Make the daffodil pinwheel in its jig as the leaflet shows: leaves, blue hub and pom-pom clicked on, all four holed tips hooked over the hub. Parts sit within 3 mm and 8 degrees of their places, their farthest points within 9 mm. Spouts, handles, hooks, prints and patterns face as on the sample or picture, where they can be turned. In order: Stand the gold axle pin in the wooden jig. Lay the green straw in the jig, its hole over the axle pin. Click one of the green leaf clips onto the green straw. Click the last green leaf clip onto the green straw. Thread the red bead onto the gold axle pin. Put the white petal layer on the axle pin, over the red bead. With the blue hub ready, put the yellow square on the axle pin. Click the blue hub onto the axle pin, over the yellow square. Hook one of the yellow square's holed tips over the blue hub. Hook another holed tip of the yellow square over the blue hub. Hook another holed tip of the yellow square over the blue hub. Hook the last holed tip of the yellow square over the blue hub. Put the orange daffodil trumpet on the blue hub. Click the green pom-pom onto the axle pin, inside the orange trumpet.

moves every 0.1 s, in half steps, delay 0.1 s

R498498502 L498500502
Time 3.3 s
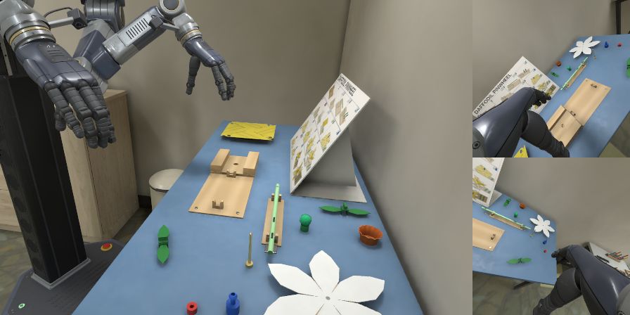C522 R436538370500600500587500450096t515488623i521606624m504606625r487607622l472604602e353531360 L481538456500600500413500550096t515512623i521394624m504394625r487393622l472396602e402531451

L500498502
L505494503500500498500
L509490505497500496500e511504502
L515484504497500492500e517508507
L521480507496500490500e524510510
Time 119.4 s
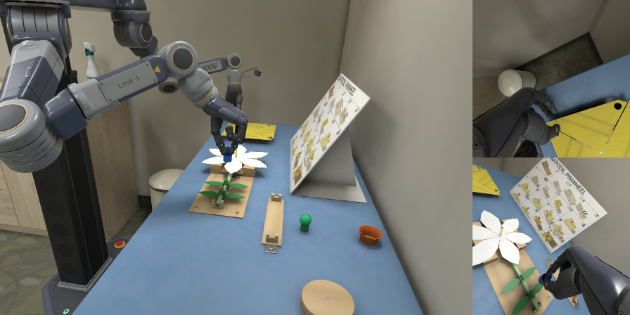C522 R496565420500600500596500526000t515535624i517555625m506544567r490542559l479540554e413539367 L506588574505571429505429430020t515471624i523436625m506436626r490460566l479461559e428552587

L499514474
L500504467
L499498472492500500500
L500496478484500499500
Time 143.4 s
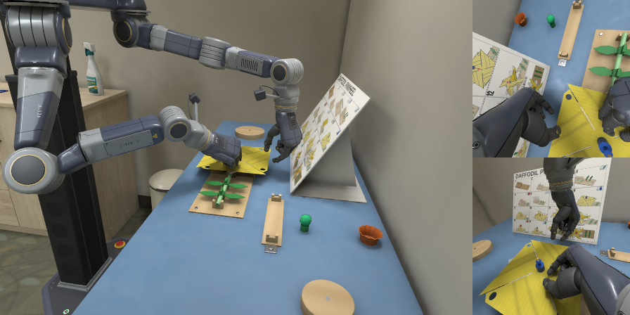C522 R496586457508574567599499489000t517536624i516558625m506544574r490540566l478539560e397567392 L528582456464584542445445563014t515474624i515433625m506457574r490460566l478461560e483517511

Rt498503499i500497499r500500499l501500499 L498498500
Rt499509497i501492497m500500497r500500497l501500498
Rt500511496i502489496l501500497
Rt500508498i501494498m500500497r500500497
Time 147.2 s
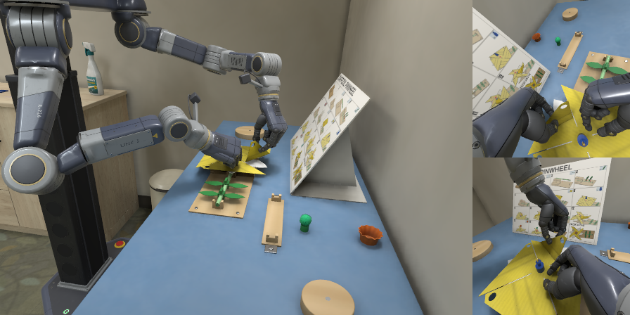C522 R497586457508574567599499489002t515535624i516559626m507543574r491540566l478539559e398567391 L518578460466594506435472570000t516461622i517444623m506457570r491460563l479461557e482527544

L490496510468496484500t500498500m500500497l500500498
L490496512472498481500t500498500i500503500m500500497r499500497l500500498
L490498510479500484500t500497499i500503499m500500497l500500498
L491498508486500488500t500496499i500504499m500500497r500499497l500499498
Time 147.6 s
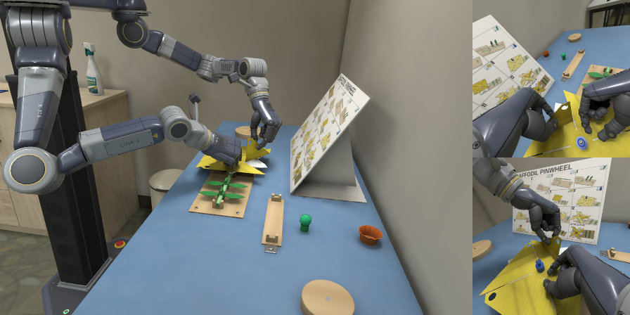C522 R497586457508574567599499490002t515535624i516559625m507543574r491540566l478539559e398567390 L517577461478596485431496573000t516459622i517446623m507457567r490460559l479461554e475537557

Rt498495502 L494498503493500493500t500497499m500500497l500499498
Ri499502501 Lt500498500i500502500m500499498r500499498
Lt500499500i500501500m500499498r499499498l500499499
Ri499501501 Li500502500m500499499
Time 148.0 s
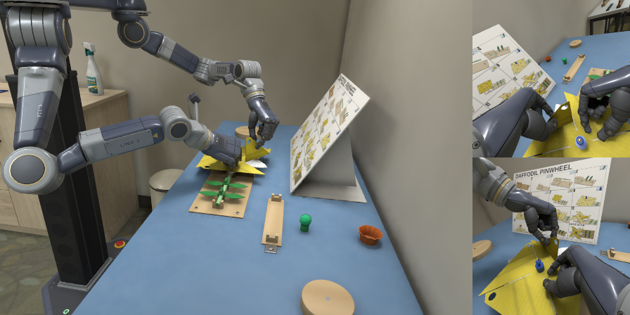C522 R497586457508574567599499490001t515535625i516559626m507543574r491540566l478539559e398567390 L517577461481597482431500573000t515459622i517446623m507456564r490459557l479460552e473538559

Ri499501500 Lt501497499i501505499r500498499l500499499
Lt501496499i501505498
Rt497495500 L498500502498500498500t501495499i501506498
hold
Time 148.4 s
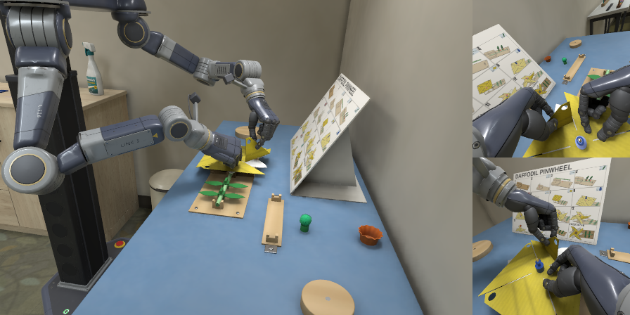C522 R497586457508574567599499489001t515535625i516559626m507543574r491540566l478539559e398567390 L517577461481596482431500573000t516459622i517447623m507455563r490457556l478458551e473538559

Lt501495498
R498498500500500500500i499501500 Lt501494498i501506498
hold
Rt498497500i499500500
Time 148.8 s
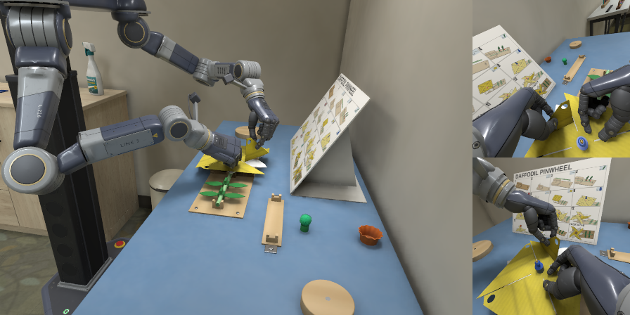C522 R497585457508574567599499489004t514532625i516560626m507543574r491540566l478539559e398567390 L517577461482596481431501573000t516458622i517446624m507455563r490457556l478458551e473539559

Rt499499500i500499500 Li501507498
hold
R498502502t499500500 Li501507497
R497506505t499500500 L496500503493500497500
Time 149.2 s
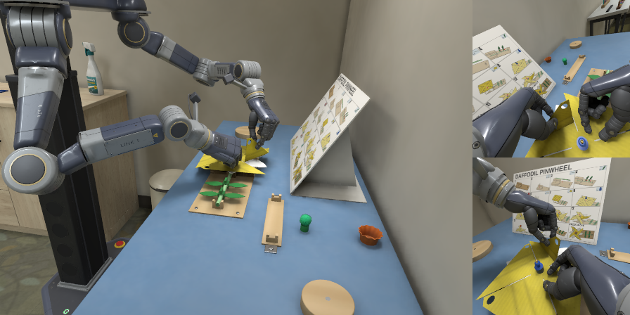C522 R497585457508574567599499489004t514533625i516559626m507543574r491540566l478539559e398567390 L517577461482596481431501573000t516458623i517447624m507455563r490457556l478458551e473539559

R495508505498498500500t499501500 L494500503487500494500
R495508505t499501500 L491502508478502492500
L492502510472504489500
L492502512469504487500
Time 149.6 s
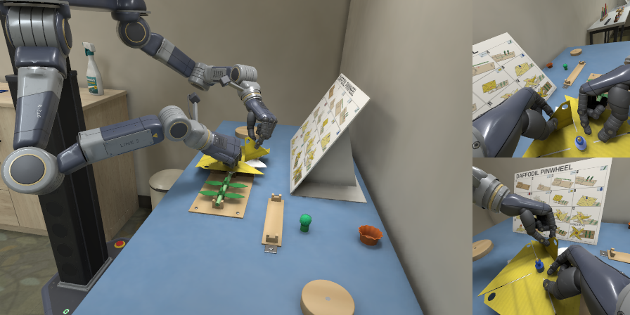C522 R496586457507574566599499490002t515534624i516559626m507543574r491540566l478539559e398567390 L516577462486594469432514572000t516458623i517447624m507455563r490457556l478458551e468544563

Rt499501500i500499499 L492504510469504487500
L494506509469504487500
L494506509469506487500
Ri500498500 L496506509469506487500
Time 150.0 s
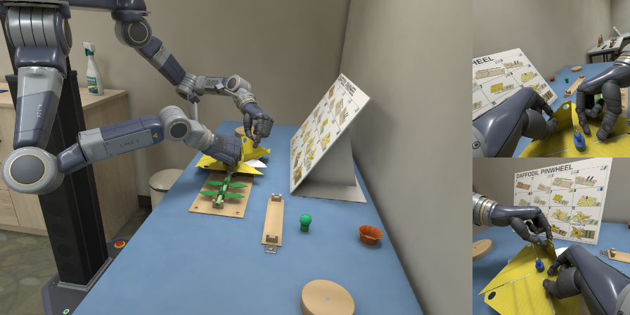C522 R496586457507574566600499490002t516535625i516559625m507543574r491540566l478539559e398567390 L515578463494583445438540568000t516458622i517447624m507455563r490457556l478458551e451558566

L496508509469506487500
Rt498501500 L494508509469506485500e446544471
L494508509469506485500
L494510509471504485500
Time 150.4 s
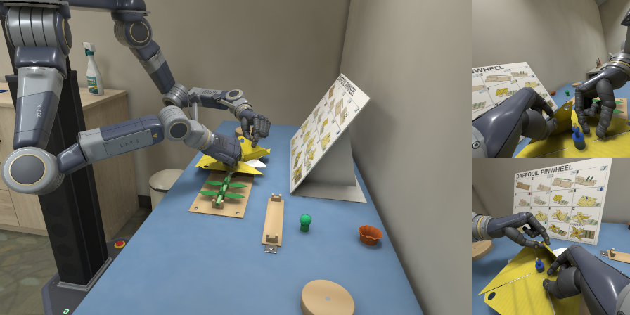C522 R496586457508574566599499490002t516535625i516559626m507543574r491540566l478539559e398567390 L514578464500568427446561558000t516458622i517447624m507455563r490457556l478458551e438568560

L492510510472504483500
L492508510479502484500
Rt497501499i500498499 L493506507486500488500
L496504503493500493500
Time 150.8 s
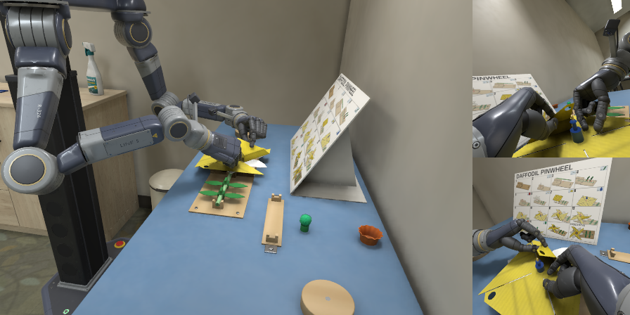C522 R496586457508574566599499490002t516535625i516559626m507543574r491540566l478539559e398567390 L513579466506556417454575548000t516458622i517447624m507455563r490457556l478458551e432572554

Rt497502499
Ri500497500
hold
L498500502502502500500t500495499
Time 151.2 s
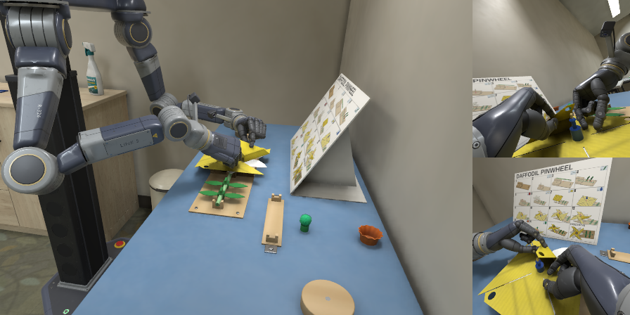C522 R496586457508574566599499490002t515534624i516559626m507543574r491540566l478539559e398567390 L513580466507554416456577546000t516458622i517447624m507455563r490457556l478458551e430573552

R497508505 L495500507506506501500t500497500i501505499
Rt497503499 L492502512509508502500t500498500i501504499
L494506509t500499499i500503499m500500501r500500501l500500501
Ri500498499 L497508507t500499499
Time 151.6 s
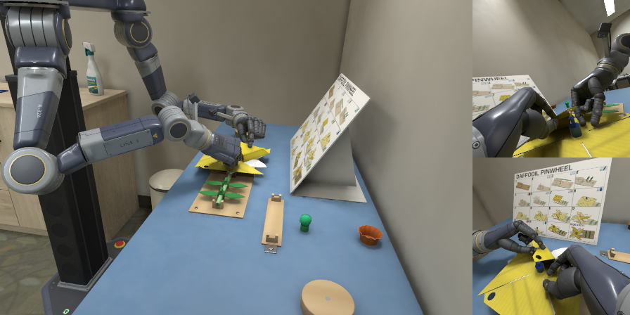C522 R496586457508574566599499490002t515534625i516558626m507543574r491540566l478539559e398567391 L512580467503558419457574551000t516459624i517446624m507455563r490457556l478458551e432572554

Rt496504499 L500510502i500502499m500500502r500501502l501501502
L502510500i500501500m500500502
L500510500t500499500r500501502l501501502
L498508502m500501502
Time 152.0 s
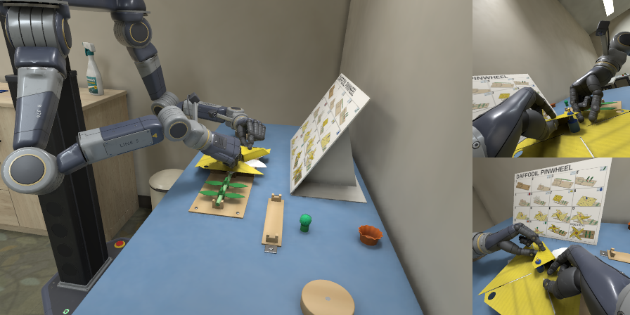C522 R496586457508574566599499490002t515535625i516559626m507543574r491540566l478539559e398567391 L512582467503558418457574551000t515460623i516445625m507455565r490458558l479459553e432572554

hold
Rt496504499 L498504502
L498504502m500500501r500500501
L497506505l500500501
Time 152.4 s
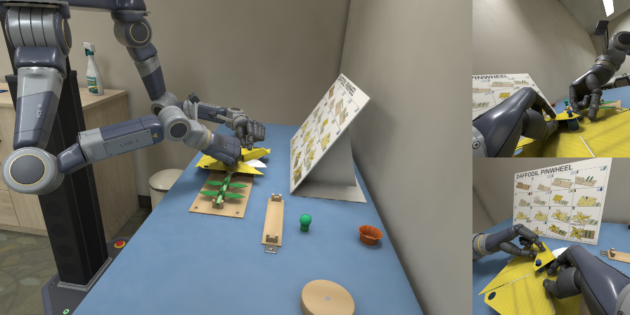C522 R496586457508574566599499490001t515535625i516559626m507543574r491540566l478539559e398567391 L511583468503558418457575551000t515462624i516444625m507456567r490458559l479460554e431572554

hold
L498504502t502498499
Rt496504498i500496498 L500504500
L502504498
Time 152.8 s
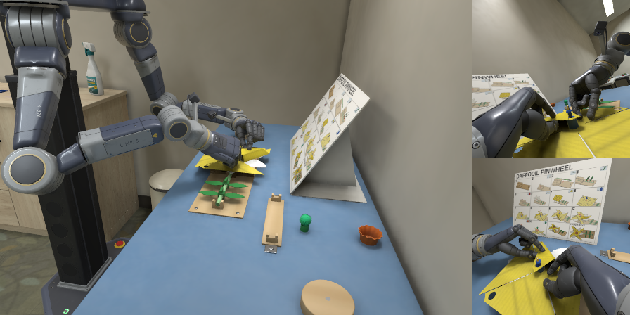C522 R496586457508574566599499490001t515535625i516559626m507543574r491540566l478539559e398567391 L511583468503558418457575551000t515462624i516443625m507456567r490458560l479460555e430573554

Ri500499500 L503504495
Rt496499500 L505504493
Rt496498500i500502501
Rt496497501
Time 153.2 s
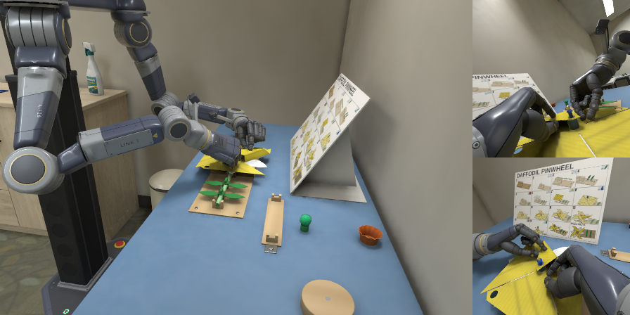C522 R496586458507574566600499490000t515539623i516555624m507543574r491540566l478539559e398567391 L512583467503558418457575551000t515462624i516443626m507456568r490458560l479460555e432572554

Rt496497501i499503501
Rt496496501i499504501
Rt496495501i499504501
Rt496494501i499505501
Rt496493502
Rt496493502i499505502
Rt496492502i499505502
Rt496491502i499505502
Ri499505501
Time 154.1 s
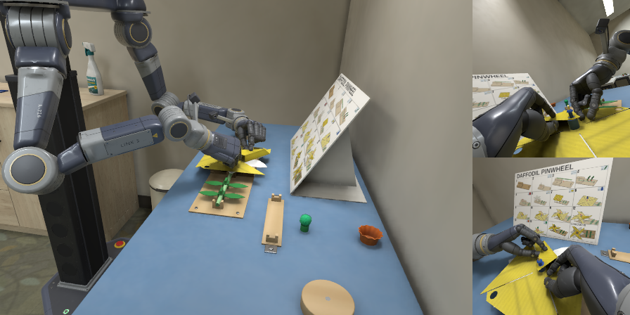C522 R496586457507574567600499490000t515537624i516558626m507543574r491540566l478539559e398567391 L512583467503558418457575551000t515462624i516442626m507456568r490458560l479460555e432572554

hold
Rt497492502
Rt497491502 Lt501497500i501504499
Lt500499500i500502499m500500502r500501501l500500501
L498500498t500503500i499499499m500501503r499500502l501501502
L498498498t500506501i499497500m500502504r499499503l501502503
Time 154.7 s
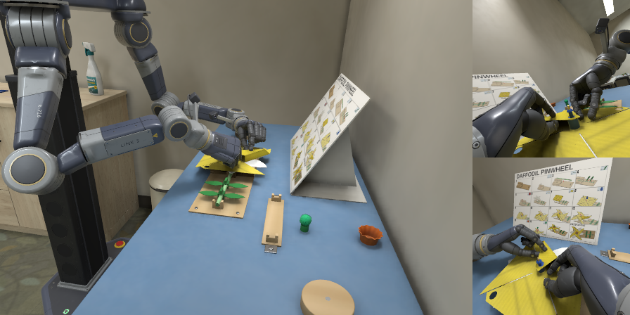C522 R496586457507574567600499490000t515536624i516559626m507543574r491540566l478539559e398567390 L512583467503558418457574551000t514463624i516441625m507457569r490459561l479460556e432572554

Rt497491501 L500496500i500497500m500501504r500499503l501501503
L500494500i500497500r500500502l500500502
Rt497490501 L500492498
L500492498m499499501r500501501l500500501
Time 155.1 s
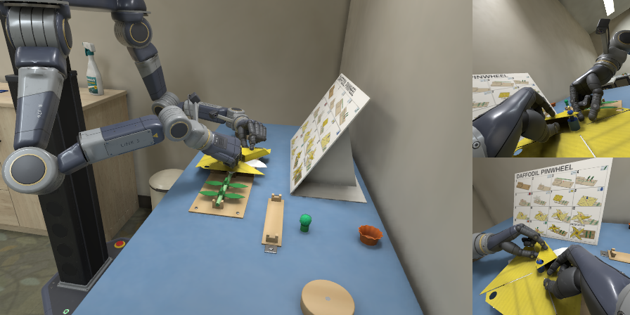C522 R496586457507574567600499490001t515535624i516558626m507543574r491540566l478539559e398567390 L512582467503558419457574551005t515468625i516438625m507458573r490458564l479461559e432572554

L498494502
Ri499504500 L500496510r500501501e504494511
L502496520t500500499r500501501e505494513
L503494528
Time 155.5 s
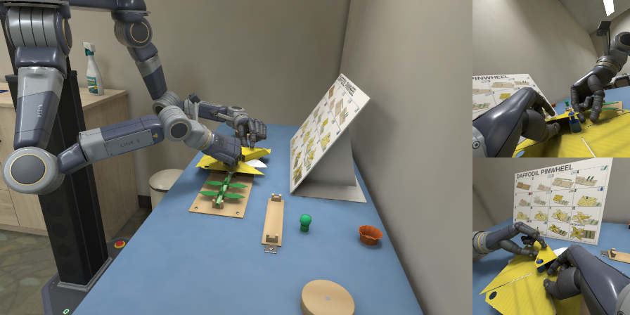C522 R496586457507574567600499490002t515535624i516559625m507543574r491540566l478539559e398567391 L513581469503558419457574551005t515468625i516438625m506457574r490459565l479461559e432571556

Ri499503501 L504490530
Ri499502501 L503486526
L502482520500502500500
Rt497492502 L500486510
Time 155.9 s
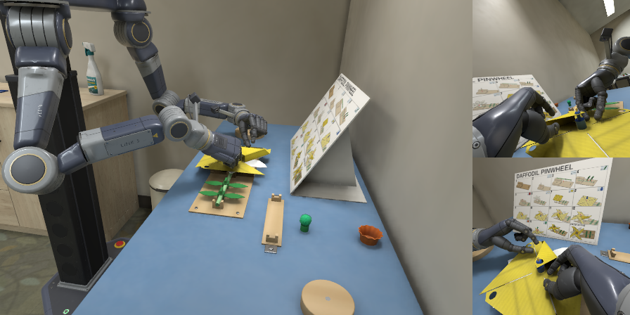C522 R496586457507574567599499490002t515535624i516559625m507543574r491540566l478539559e398567390 L513579475503558419457574551005t515468624i516438625m506457574r490460566l479461559e432571557

hold
L498500500
hold
Rt497492502i499502501
hold
Rt497493502
Ri499502500
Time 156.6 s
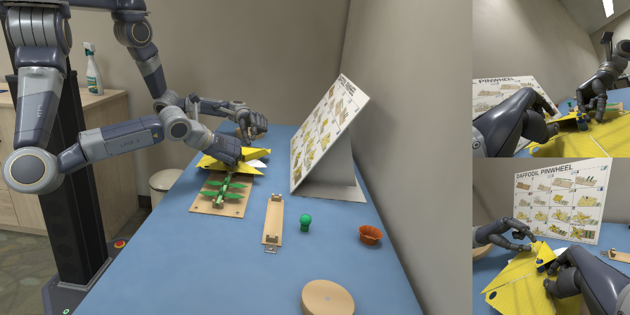C522 R496586457507574567600499490000t515536625i516559626m507543574r491540566l478539559e398567390 L513578475502558419457574552005t515468624i516438625m506457574r490460566l479461559e432571558

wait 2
Rt497492501 L498488500500498502500
L498478502503494506500
Ri499501500 L499480504507488513500
L500484508508482521500t500506500i499495500
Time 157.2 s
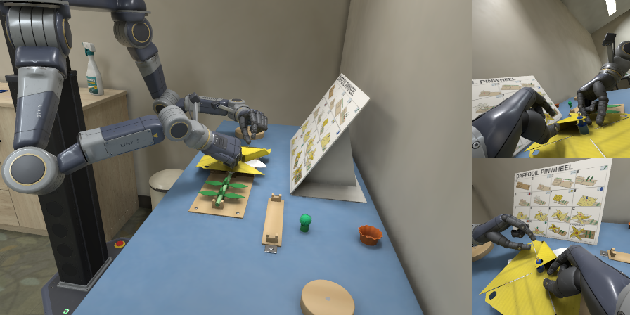C522 R496586457507574567600499490001t515535625i516559626m507543574r491540566l478539559e398567390 L513576475503559419455573551005t515468624i516438625m506457574r490460566l479461559e431571558

L498488509509478525500
L497492507509476527500e486494521
L499494506509476527500
Rt497493501i499500500 L500496508509478525500
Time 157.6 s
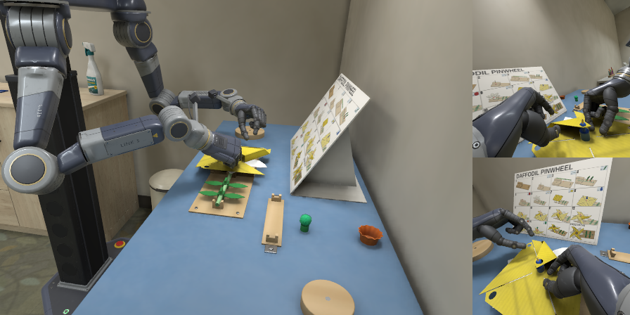C522 R496586457507574567599499490001t515535625i516559626m507543574r491540566l478539559e398567390 L513574477504565424435559547013t514473624i515434625m506457574r490460566l479461559e427570561

L498498509509478525500
L497498507509478527500
L499496506509478527500
L499498506511478524500
